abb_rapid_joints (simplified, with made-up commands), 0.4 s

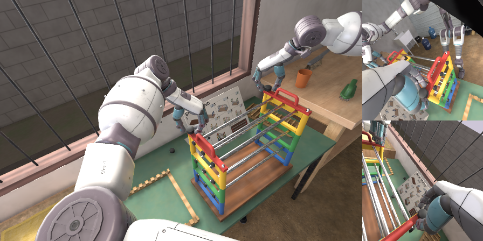R joints 94 59 -75 112 77 -69 22, 664 -207 413, -7 -5 -100, 84 54 -9, 31, tips 22 30 153, 34 81 155, 9 83 154. L joints 104 48 -87 89 122 -89 -82, 659 213 416, 5 7 -100, 55 83 9, 32, tips 21 -31 153, 34 -84 155, 9 -83 154. Torso joints 541. Base. Camera 211 444 918, 68 -30 -67, -51 -85 -13
T_ROB_R: MoveAbsJ [94.0,58.8,-74.8,112.4,77.0,-68.7,21.6], v10, fine, tool0;
T_ROB_R: g_MoveTo 31.5;
T_ROB_R: Set_thumb [21.6,30.0,153.2];
T_ROB_R: Set_index [34.2,80.7,154.6];
T_ROB_R: Set_middle [8.9,83.1,153.6];
T_ROB_L: MoveAbsJ [103.8,48.0,-87.1,88.9,122.2,-89.1,-82.0], v10, fine, tool0;
T_ROB_L: g_MoveTo 31.9;
T_ROB_L: Set_thumb [21.2,-31.0,153.0];
T_ROB_L: Set_index [33.7,-83.5,154.7];
T_ROB_L: Set_middle [8.9,-83.2,153.9];
Set_torso [541.4];
Set_base [0.0,0.0,0.0];

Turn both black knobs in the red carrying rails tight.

T_ROB_R: MoveAbsJ [92.4,55.7,-72.1,102.1,100.1,-71.3,-26.6], v150, fine, tool0;
T_ROB_R: g_MoveTo 34.0;
T_ROB_R: Set_thumb [21.5,30.2,153.2];
T_ROB_R: Set_index [34.2,84.8,154.6];
T_ROB_R: Set_middle [8.9,85.2,154.7];
T_ROB_L: MoveAbsJ [105.7,55.4,-89.7,98.6,114.0,-69.0,-46.0], v100, fine, tool0;
T_ROB_L: g_MoveTo 33.7;
T_ROB_L: Set_thumb [21.3,-29.8,152.9];
T_ROB_L: Set_index [33.7,-84.7,154.7];
T_ROB_L: Set_middle [8.9,-84.7,153.9];
Set_base [0.0,0.1,0.0];
